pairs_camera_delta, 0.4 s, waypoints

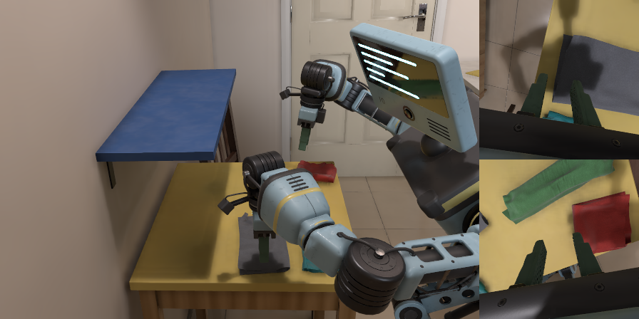R 191 -48 1390, -11 89 44, 29 -39 87, 37. L 54 208 1061, 2 90 43, 0 -43 90, 32. Base. Camera 715, -5 -90 -44

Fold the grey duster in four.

R: position x=-1 y=+0 z=+0 rotation rx=+0.0 ry=+0.2 rz=+0.0 | L: position x=+3 y=+41 z=+27 rotation rx=+2.6 ry=+0.3 rz=-0.8 | base forward=+0 left=+0 turn_left=+0.0
